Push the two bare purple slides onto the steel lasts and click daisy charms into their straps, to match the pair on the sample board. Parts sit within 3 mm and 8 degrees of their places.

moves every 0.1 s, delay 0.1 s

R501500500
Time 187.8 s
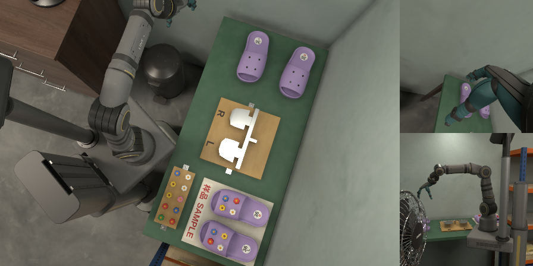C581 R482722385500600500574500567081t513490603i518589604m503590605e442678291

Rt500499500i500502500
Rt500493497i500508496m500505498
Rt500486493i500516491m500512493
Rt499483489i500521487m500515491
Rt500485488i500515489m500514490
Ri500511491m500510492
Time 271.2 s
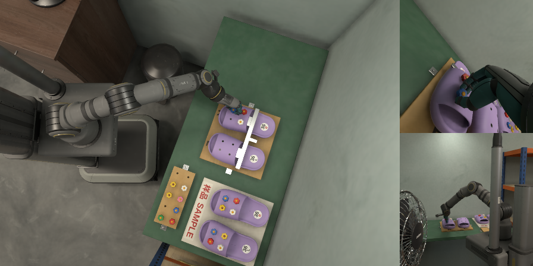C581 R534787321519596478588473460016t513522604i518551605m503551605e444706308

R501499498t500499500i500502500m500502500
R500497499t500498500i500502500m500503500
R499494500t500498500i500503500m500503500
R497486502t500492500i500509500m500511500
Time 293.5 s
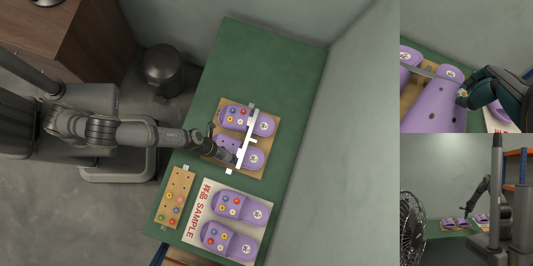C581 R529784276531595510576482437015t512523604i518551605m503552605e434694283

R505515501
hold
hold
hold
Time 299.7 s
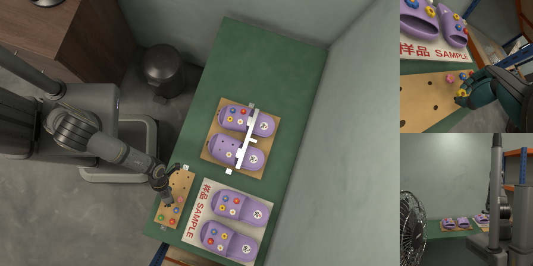C581 R470792236500600499525499403017t513523605i518552606m503552606e419682281

R538465534494486499500
R543471539493485499500
R546479541493484499500
R548486543493484499500
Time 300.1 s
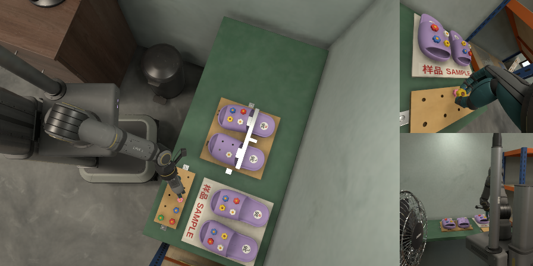C581 R482779246502600492539492408017t513523605i518552606m503552605e415679287

R549492544494485499500
R549495544494485499500e521512505
R549497545494485499500
R549499544493485498500
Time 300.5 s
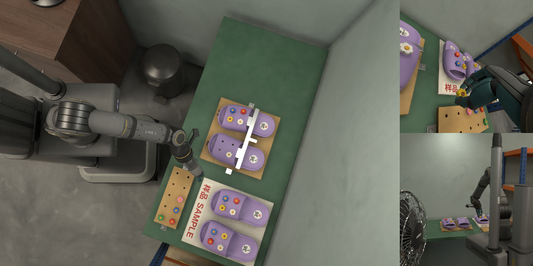C581 R499776260505599485555485418017t513523605i518552606m503552605e421681290

R549501544493485498500
R549502544494484498500
R547503542494485499500t500512496i500492497
R543503539495486499500
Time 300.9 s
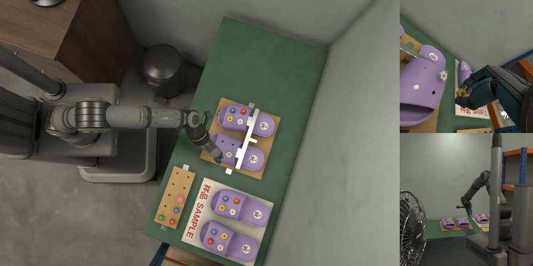C581 R516776275509597478568478431017t513523605i518552606m503552605e430688293

R535503532495489499500
R526502523497492498500
R515501513498495499500
hold
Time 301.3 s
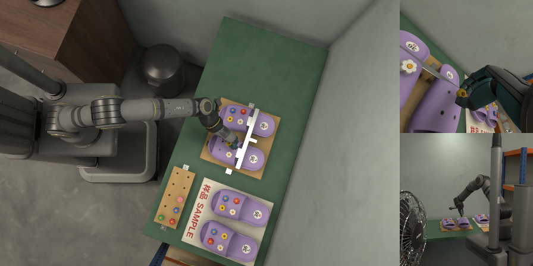C581 R529777287513596474577474442017t512523604i518551605m503552605e437695297

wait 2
R500499499
hold
R501503498
R503511496
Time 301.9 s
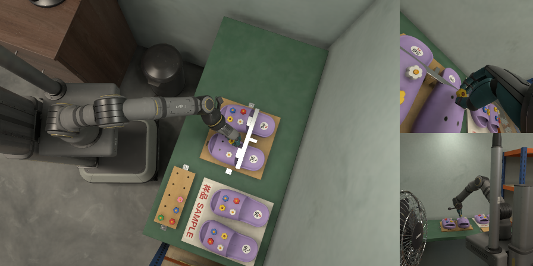C581 R530777288514595473578473444017t512523604i518551605m503552605e438696297

R504516495
R504516495500499499500
R503512496
R502510497
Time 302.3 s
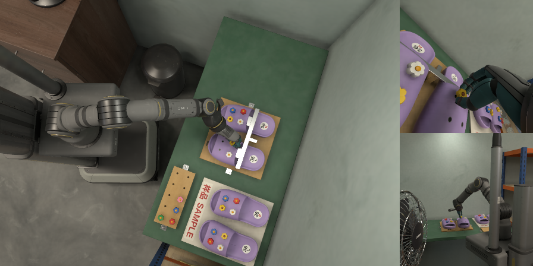C581 R532781287514595474578473444017t512523604i518551605m503552605e440698297

R501507498501500500500
hold
R500501499
R500500500500500500500
